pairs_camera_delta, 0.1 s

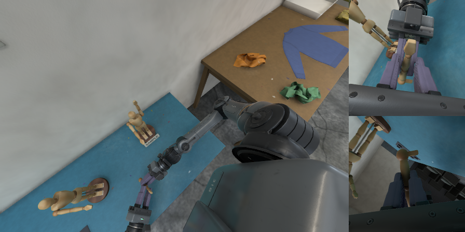R -155 349 622, -71 70 2, 61 60 52, 14. L -138 363 589, 18 -76 62, 60 58 54, 29. Base. Camera 810, 0 -41 -91

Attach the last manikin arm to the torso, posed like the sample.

R: position x=+0 y=+0 z=+0 grip=-14 | L: position x=-2 y=+13 z=-10 rotation rx=+0.0 ry=+0.1 rz=-0.1 | base forward=+0 left=+0 turn_left=+0.0
